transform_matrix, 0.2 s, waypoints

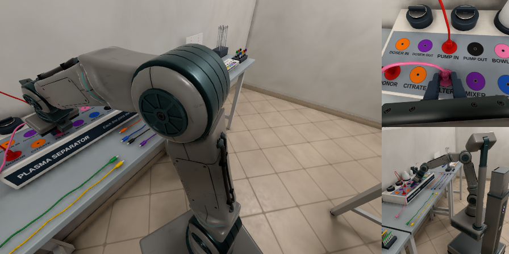R 528 332 104, 52 38 -77, 57 -82 -2, 22. Base. Camera -4 110 452, 64 -35 -69, -49 -87 0
matrix: 0.634 0.574 0.519 0.528 0.432 -0.819 0.378 0.332 0.642 -0.016 -0.767 0.104; gripper: 0.022
base: 0.000 0.000 0.000

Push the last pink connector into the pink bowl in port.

matrix: 0.675 0.544 0.499 0.513 0.401 -0.838 0.371 0.321 0.620 -0.050 -0.783 0.114
